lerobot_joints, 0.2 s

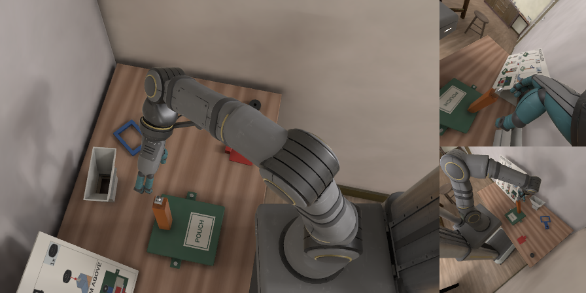R joints 5 18 -37 106 47 79 -125, 396 -136 264, 0 0 -100, 42 91 0, 58, tips 12 4 104, 18 74 105, 3 74 106. Torso joints 557. Base. Camera 297 197 1166, -4 -40 -91, -100 1 3
{"j1.pos": 5.4, "j2.pos": 18.4, "j3.pos": -37.4, "j4.pos": 105.5, "j5.pos": 47.1, "j6.pos": 78.7, "j7.pos": -125.1, "grip.pos": 71, "thumb_x.pos": 12.1, "thumb_y.pos": 4.2, "thumb_z.pos": 104.5, "index_x.pos": 17.9, "index_y.pos": 74.4, "index_z.pos": 105.4, "middle_x.pos": 3.0, "middle_y.pos": 74.2, "middle_z.pos": 105.6, "t1.pos": 557.1, "forward.pos": 0.0, "left.pos": 0.0, "turn_left.pos": 0.0}

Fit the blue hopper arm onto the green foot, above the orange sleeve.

{"j1.pos": 9.4, "j2.pos": 21.2, "j3.pos": -39.6, "j4.pos": 103.5, "j5.pos": 51.6, "j6.pos": 76.2, "j7.pos": -120.6, "grip.pos": 72, "thumb_x.pos": 12.2, "thumb_y.pos": 3.9, "thumb_z.pos": 104.4, "index_x.pos": 17.9, "index_y.pos": 74.7, "index_z.pos": 105.8, "middle_x.pos": 3.1, "middle_y.pos": 74.4, "middle_z.pos": 105.6, "t1.pos": 557.1, "forward.pos": -0.1, "left.pos": 0.1, "turn_left.pos": 0.0}
